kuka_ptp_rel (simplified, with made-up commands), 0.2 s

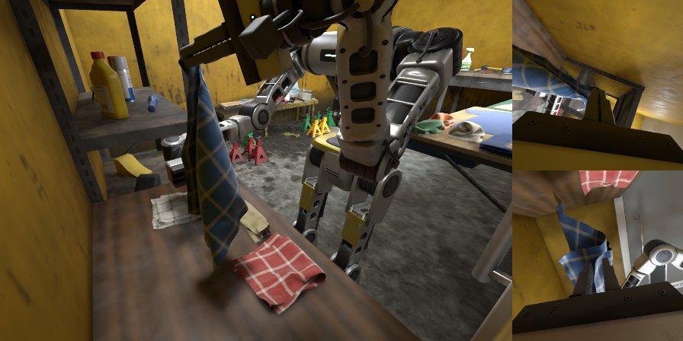R joints 49 -12 -3 38 80 -85 -92, 540 104 1008, -11 99 -9, -99 -11 0, 18. L joints 55 9 12 92 62 -99 -118, 571 170 1258, 53 -80 -30, 22 -20 95, 2. Torso joints 484. Base. Camera 685 517 1269, -46 -76 -46, -85 52 -2

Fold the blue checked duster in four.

; hold
